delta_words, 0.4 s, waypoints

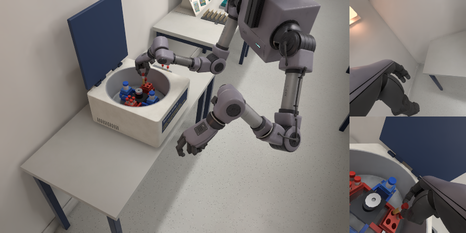R -139 955 1269, 2 100 2, -93 1 37, 4, tips 15 32 124, 21 56 125, 5 45 63, -12 43 55, -28 40 51. L 91 782 617, 0 100 -1, 95 0 32, 62, tips 15 -8 125, 24 -85 125, 5 -85 126, -11 -40 66, -27 -38 59. Base. Camera 1183, 3 71 70, 100 -4 0

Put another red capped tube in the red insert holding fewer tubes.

R down 20 away 1 close 4t503511497i499490496m500499501r500499500l500500500 L right 0t500500500i500500500m500500500r500500499l500500500
